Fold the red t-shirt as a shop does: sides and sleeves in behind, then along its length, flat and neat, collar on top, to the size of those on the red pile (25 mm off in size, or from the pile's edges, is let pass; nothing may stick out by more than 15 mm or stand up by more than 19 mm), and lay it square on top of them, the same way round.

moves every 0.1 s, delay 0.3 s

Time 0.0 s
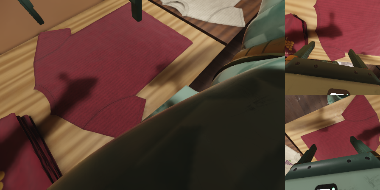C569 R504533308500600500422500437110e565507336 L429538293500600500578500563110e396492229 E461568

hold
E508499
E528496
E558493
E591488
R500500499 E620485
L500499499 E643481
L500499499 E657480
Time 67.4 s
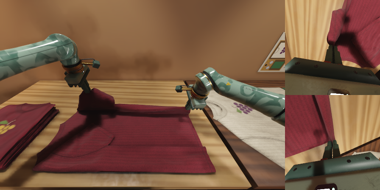C536 R556599353500594534501466594004e603554280 L428577357500597524500524403004e390532283 E500536

R500499508 L500499508 B491500500
R500500508 L500500508 B492500500
R500499506 L500499506 B493500500
R500499505 L500499505 B495500500
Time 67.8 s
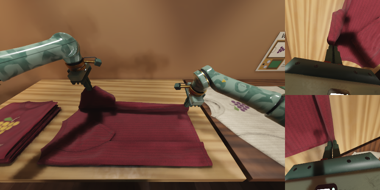C536 R556599358500594534501466594004e600554282 L428576362500597524500524403004e394532286 E500536

L500500503 B496500500
R500500502 L500500502
L500499501
R500499500
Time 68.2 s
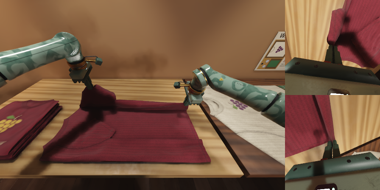C536 R556599361500594534501466594004e598554283 L428577365500597524500524403004e397532287 E500536

hold
hold
hold
hold
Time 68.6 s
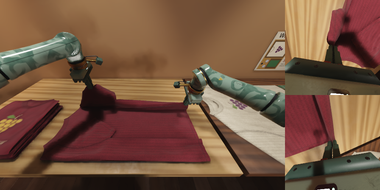C536 R556599362500594534501466594004e598554283 L428577366500597524499524403004e397532287 E500536

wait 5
R500500495503500500500 L500501490502500500500
R500500490506500500500 L500503481504500500500
R500500487507500500500 L499506474505500500500
R500501487507500500500 L499508473504500500500
R500503486506500500500 L499512473504500500500
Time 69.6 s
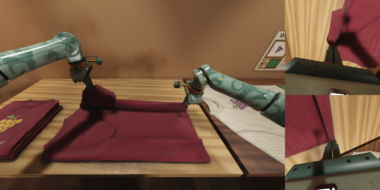C536 R556600361500593536501464593004e599554283 L428577364500597525500525403004e396532286 E500536

R500503485507499500500 L499514472504500500500
R500505484508499500500 L499518469507500500500
R500506483509500500500 L499521467509500499500
R499507483509500500500 L499524467510500499500
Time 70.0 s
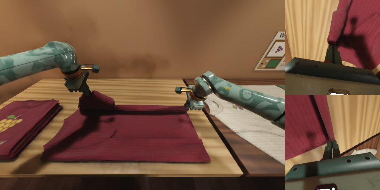C536 R556600356500589545501455589004e605557278 L428580354500595532500532405004e384534279 E500536

R499507484509500501500 L500525469509501500500
R500507486507500501500 L501523473507501500500
R500507488506500500500 L501520478505500500500
R500506490505500500500e506500493 L500518481504500500500
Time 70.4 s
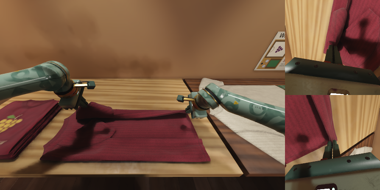C536 R556603350501583556500444583004e611560271 L427589341500590544500544410004e374540269 E500536

R500505492504500500500e506492496 L500517483504500500500
R498504494504500500500e504480501 L500514487505500500500
R500504495504500500500e503472503 L500512491504500500500
R501502496e502479502 L500507495503500500500
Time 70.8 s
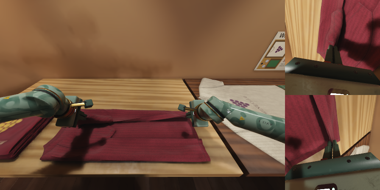C536 R556606345500577563501437577004e615562267 L427598331500586552499552414004e368545262 E500536

Re501491500 L500503497
hold
hold
hold
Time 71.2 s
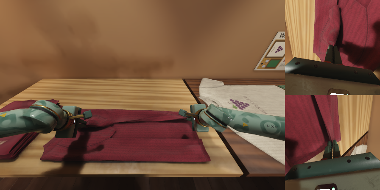C536 R556607343501574568500432574004e616553267 L427603327500583556500556417004e367548259 E500536

hold
hold
R499502498501500500500e499490503 L501508492
R500505497e498481505 L501517484
R501505498501500500500e497483505 L500517485499500500500
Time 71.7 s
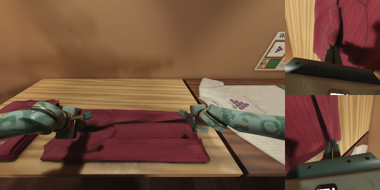C536 R556608343500574567500433574004e616553267 L427604327500582557500557418004e366548259 E500536

R501504498e498489503 L500511490497500500500
Re499493502 L501507494496500500500
R500501499 L501504497496500500500
L500502499
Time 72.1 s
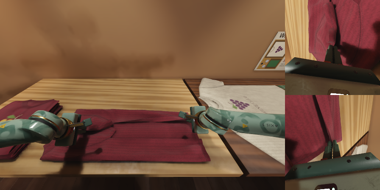C536 R556609342500573568500432573004e615548269 L427608323500583556500556417004e366550257 E500536

R500500499 L500500499
hold
hold
hold
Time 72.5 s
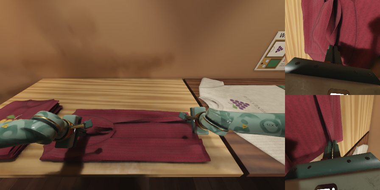C536 R556610342500573568500432573004e615546269 L427611321500585552500552415004e366550257 E500536

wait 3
R500499499499500500511 L500499500497500500514
R500499499498500500526 L500499500493500500532
R500498499 L500499500491500500500
R500499498498500500500 L500499499491500500500e505493508
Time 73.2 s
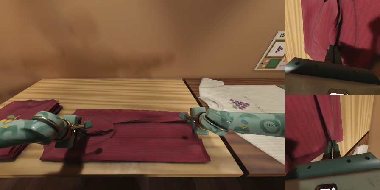C536 R556610342500573568500432573005e615546269 L427611321500586552500552414004e366550257 E500536

R500500496494500500500 L500500498489500500500
R500501495490500500504 L500502496487500500503
R500501494488500500500 L500503496486500500500
R500501492487500500500 L501503496486500500500
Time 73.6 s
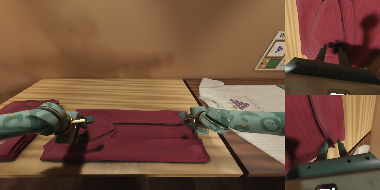C536 R556610341500576565500435576030e615545269 L427611321500591541499541409036e367548260 E500536

R501501491488500500500 L501503496487500500500
R500501490488500500500 L501503496487500500500
R501502489486500500500 L501503494487500500500
R501502488484500500500 L502503491488500500500
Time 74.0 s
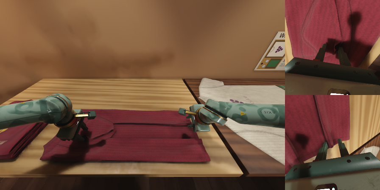C536 R556611339500586551500449586034e613543271 L428612320500598522500522402039e370546265 E500536

R501502488483500499500 L503503488488500500500
R500501488484500499500 L502502487489500500500
R500500492489500500500 L501501491493500500500
hold
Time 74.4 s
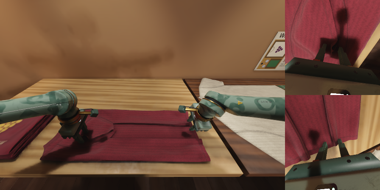C536 R556612334500595532500468595034e612540272 L428614317500600504499504400039e374546269 E500536

hold
hold
hold
R500498498499500500504 L501500494
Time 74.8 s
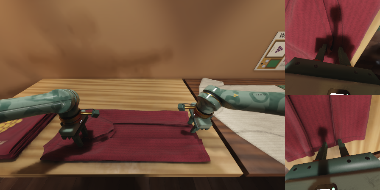C536 R556612331500598520500480598034e609539275 L429614314500600495499495400039e375545271 E500536

R500495497497500500506 L501499488
R500490496497500500500 L501499484
R500486495496501500506 L501499481
R499480491492501500500 L501499477
R498474487489500499500 L503496476500500500504
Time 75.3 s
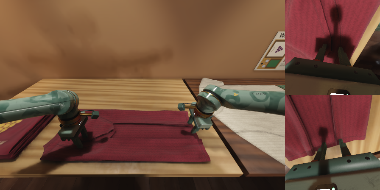C536 R556611331500598518500482598040e609539275 L429614312500600495500495400039e374545270 E500536

R497474485491500499500 L507489483501500500500
R497479485494500500506e499485497 L512481493502500500503e502487503
R497484485496500500500 L517469500503500500500
R497488485497500500500 L520463503503500500500
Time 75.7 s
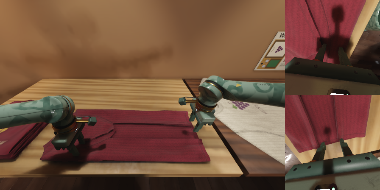C536 R555604327500600508501492600046e608534275 L430614303500600496500496400043e371545266 E500536

R498493490498500500500 L514474501
R499497496 L506490500
L500499500500500500500
hold
